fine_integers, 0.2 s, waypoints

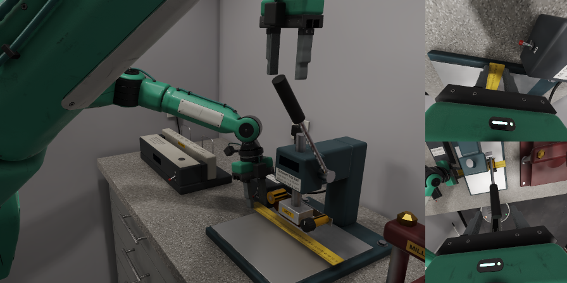R 601 -129 424, -1 0 -100, 1 -100 0, 66. L 715 90 32, 1 -23 -97, 100 0 1, 33. Camera 168 -620 493, 47 83 -30, 87 -50 0
60121,-12907,42377,-31377,-88,82,6597,71548,8957,3176,20965,20955,-2280,3279

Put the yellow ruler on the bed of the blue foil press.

60094,-12921,42362,-31374,-91,83,6597,71191,8749,2746,20963,20945,-2291,39
